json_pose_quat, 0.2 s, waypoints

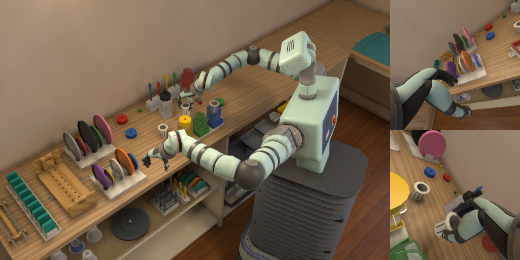R 611 8 110, 0 1 -100, 100 2 0, 31, tips 13 16 104, 20 59 105, 5 59 105. L 485 465 201, 0 0 -100, -99 -14 0, 60, tips 13 -3 104, 20 -75 105, 6 -76 105. Base. Camera -126 1331 1361, 34 -65 -68, -89 -46 0
{"right": {"position": [0.611, 0.008, 0.110], "rotation": [0.001, -0.700, -0.714, -0.003], "gripper": 0.031, "thumb": [0.013, 0.016, 0.104], "index": [0.020, 0.059, 0.105], "middle": [0.005, 0.059, 0.105]}, "left": {"position": [0.485, 0.465, 0.201], "rotation": [0.001, 0.754, -0.657, 0.000], "gripper": 0.060, "thumb": [0.013, -0.003, 0.104], "index": [0.020, -0.075, 0.105], "middle": [0.006, -0.076, 0.105]}, "base": [0.000, 0.000, 0.000]}

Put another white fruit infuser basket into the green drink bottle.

{"right": {"position": [0.597, 0.012, 0.156], "rotation": [-0.001, -0.683, -0.731, -0.006], "gripper": 0.016, "thumb": [0.013, 0.026, 0.103], "index": [0.019, 0.053, 0.104], "middle": [0.005, 0.053, 0.103]}, "left": {"thumb": [0.013, -0.002, 0.105]}}
